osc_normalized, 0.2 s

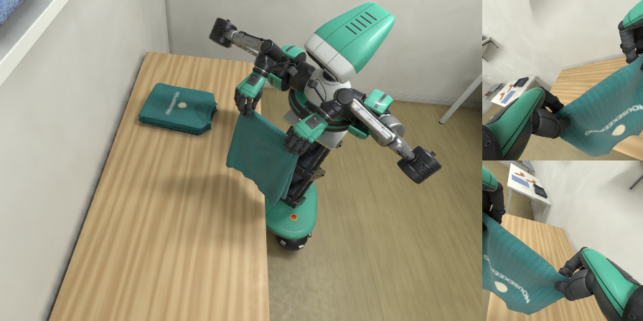R 416 -118 404, 13 9 -99, 99 2 13, 3, tips 15 34 125, 20 52 126, 4 52 124, -12 47 122, -28 49 109. L 430 77 401, 13 -12 -98, -97 18 -15, 3, tips 17 -40 123, 19 -59 126, 4 -57 124, -12 -53 122, -28 -54 109. Base. Camera 1086 303 1134, -53 -33 -79, -64 76 11

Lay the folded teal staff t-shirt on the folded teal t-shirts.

[0.000, 0.000, 0.000, 0.000, 0.000, 0.000, 1.00, 0.000, 0.000, 0.000, 0.000, 0.000, 0.000, 0.000, 0.000, 0.000, 0.000, 0.000, 0.000, 0.000, 0.000, 0.000, 0.000, 0.000, 0.000, 0.000, 0.000, 0.000, 1.00, 0.000, 0.000, 0.000, 0.000, 0.000, 0.000, 0.000, 0.000, 0.000, 0.000, 0.000, 0.000, 0.000, 0.000, 0.000, 0.006, -0.030, -0.112]
